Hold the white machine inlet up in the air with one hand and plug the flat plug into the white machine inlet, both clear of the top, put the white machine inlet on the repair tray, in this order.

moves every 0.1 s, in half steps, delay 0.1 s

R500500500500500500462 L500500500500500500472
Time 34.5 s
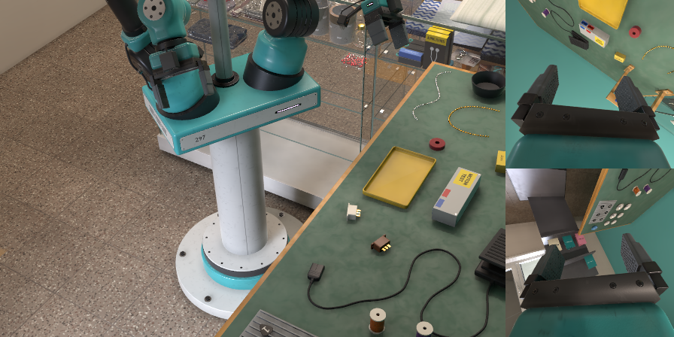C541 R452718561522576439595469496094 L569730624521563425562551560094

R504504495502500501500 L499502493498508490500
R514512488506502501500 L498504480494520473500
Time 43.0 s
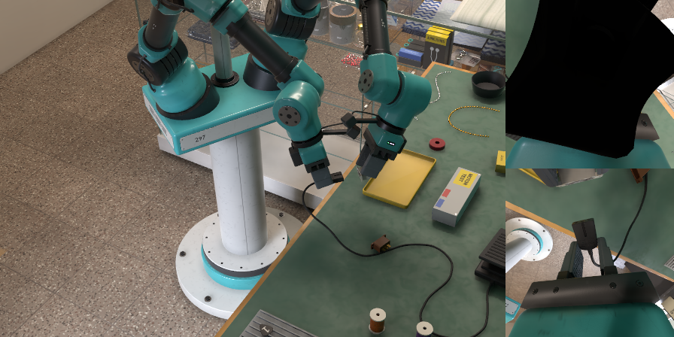C541 R524770550529594483510479403027 L546766553457587477491521597032

R525498498498500499500
R517498501
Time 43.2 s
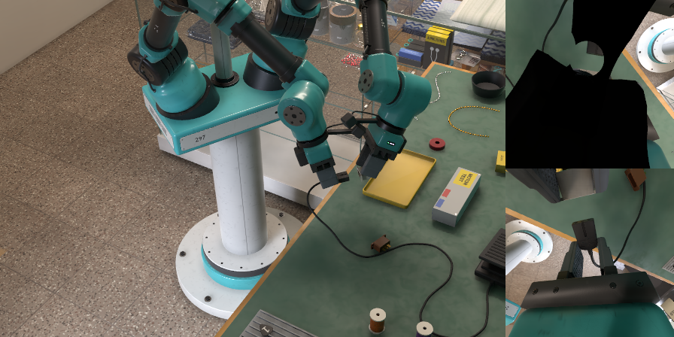C541 R527770550530594483509479403027 L546766553457587477491521597032

R510498502
R506500501
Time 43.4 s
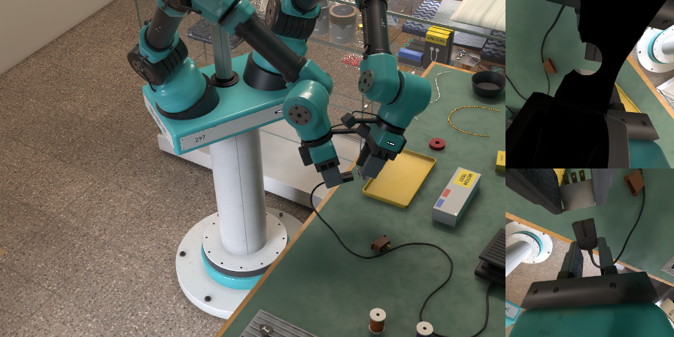C541 R529770550530594482509478403027 L546766553457587477491521597032

hold
hold
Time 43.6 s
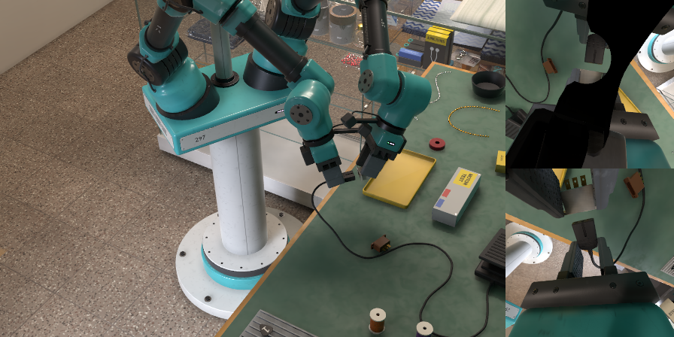C541 R530770550530594482509478403027 L546766553457587477491521597032

hold
R506496502
R512494503
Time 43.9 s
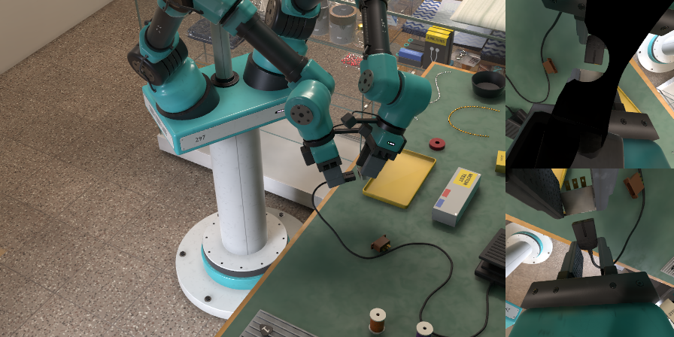C541 R530770550530594482509478403027 L546766553457587477491521597032

R513498501
R511502500
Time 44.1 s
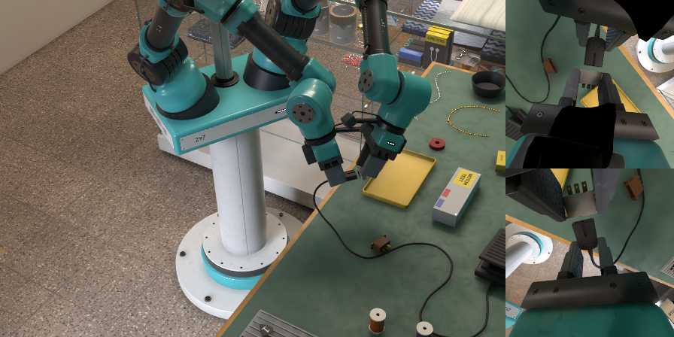C541 R531769550530594482509478403027 L546766553457587477491521597032

R513500501
R513496501
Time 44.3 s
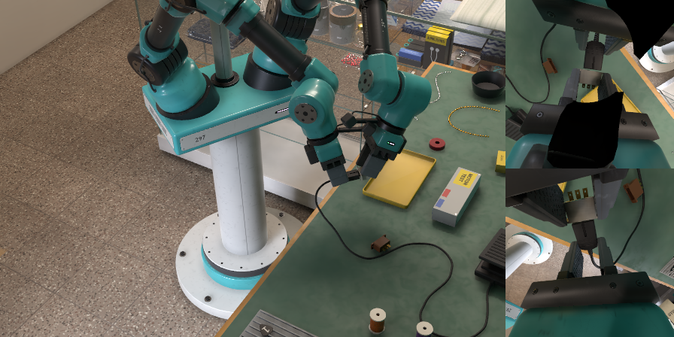C541 R532769550530594482509478403027 L546766553457587477491521597032

R508496501498500499500
R504498502498500499500 L496502498
